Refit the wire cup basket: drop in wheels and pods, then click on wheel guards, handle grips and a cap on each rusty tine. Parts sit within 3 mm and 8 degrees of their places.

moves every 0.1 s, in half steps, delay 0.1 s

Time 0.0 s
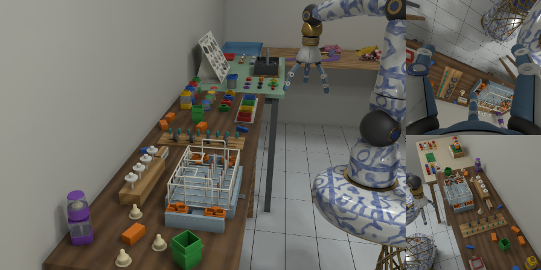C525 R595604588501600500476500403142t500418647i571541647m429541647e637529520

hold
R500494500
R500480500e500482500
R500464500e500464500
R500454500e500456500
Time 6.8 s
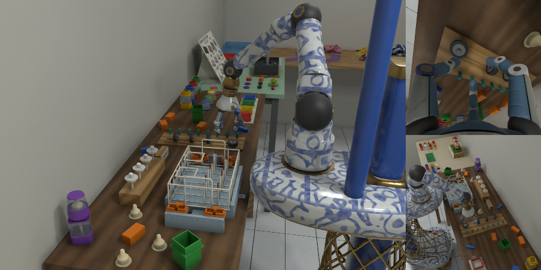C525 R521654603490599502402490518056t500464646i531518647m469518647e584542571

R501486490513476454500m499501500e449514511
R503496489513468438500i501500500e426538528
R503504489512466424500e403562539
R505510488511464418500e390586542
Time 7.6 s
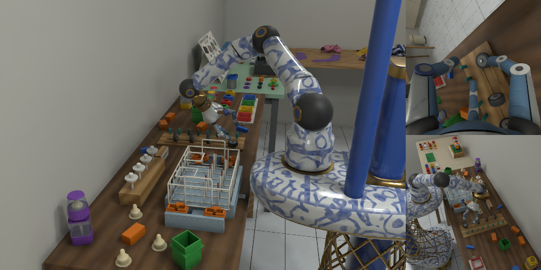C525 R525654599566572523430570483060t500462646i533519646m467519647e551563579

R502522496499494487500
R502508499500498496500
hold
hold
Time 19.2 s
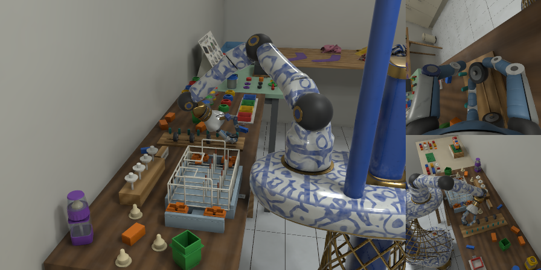C525 R530657599571566524440575474039t500476644i527512645m474512645e549568581

R498468444450478526500
R496470433442470535500
R494472425437464543500
R494472421436460550500
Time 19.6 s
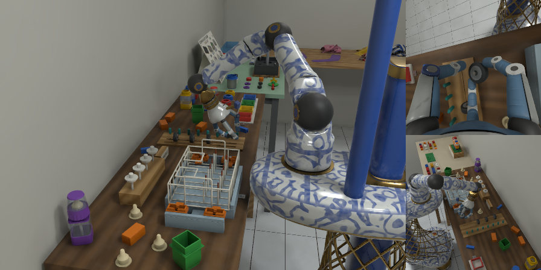C525 R528651583547588504436538433039t500476644i527512645m474512645e570557581

R495474422440460552500
R495476422445458557500m510498497
R495480422450458558500
R496486429458462556500
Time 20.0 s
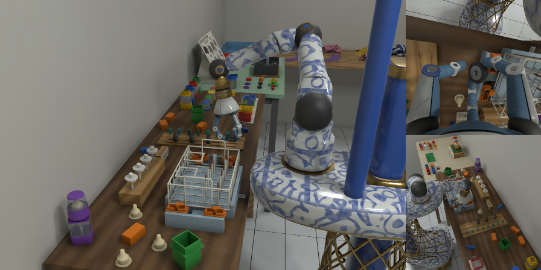C525 R526647568516597479453489412039t500476644i527512645m474511645e590559583

R496494440468468548500e585556504
R497508458478478533500e547530498
R497520474488490519500e522520502
R498516488495496507500e506514503
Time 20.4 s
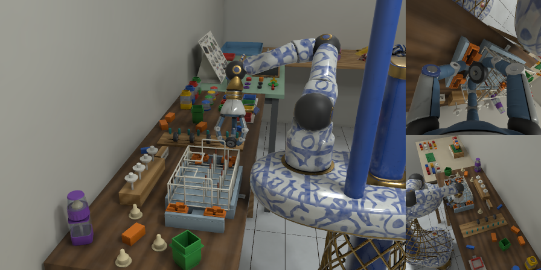C525 R525648555493592461480460410039t500476644i527512645m474511645e608570584

hold
hold
R500500500
hold
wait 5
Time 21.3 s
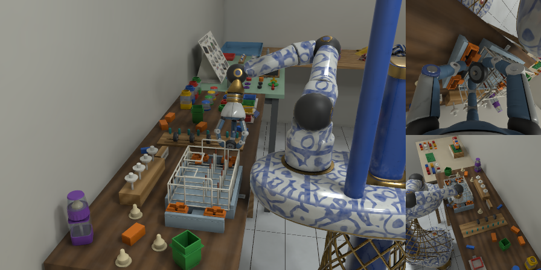C525 R525649555492591460481459411039t500476644i527512645m474511645e608570584

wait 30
R499514498497500502500e497496499
R501528497495500503500e497494499
R499530498495500503500e498504504
R499528498495500503500e497512506
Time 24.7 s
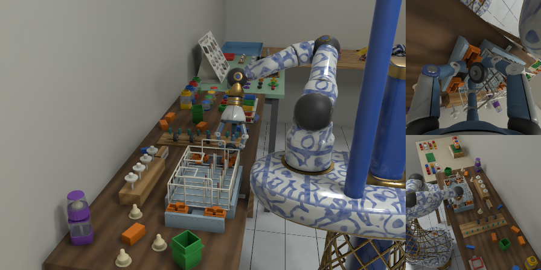C525 R525653554491590457482456412039t500476644i527512645m474511645e607571584

R500524500e498506504
R501520502e493496499
R502510503e494488497
R501502506502500499500e494484497
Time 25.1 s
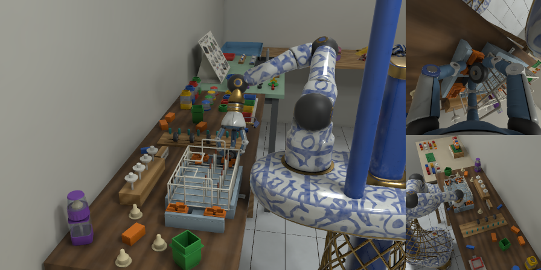C525 R525657554490589456482455413038t500477644i527512645m474511645e606571585

R501500506506500499500e492478493
R499500507511500499500e492478493
R500500504
hold
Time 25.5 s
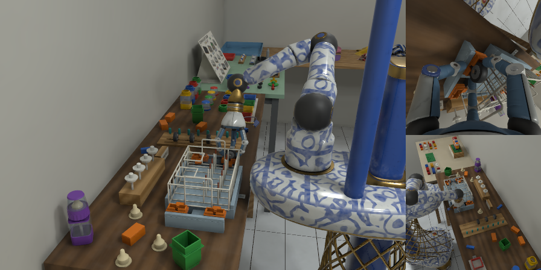C525 R525658556491591460482459410038t500476644i527512645m474512646e605567584

R500500500504500500500
R500500500508500498500
R500500500508500498500
R500500500506500499500
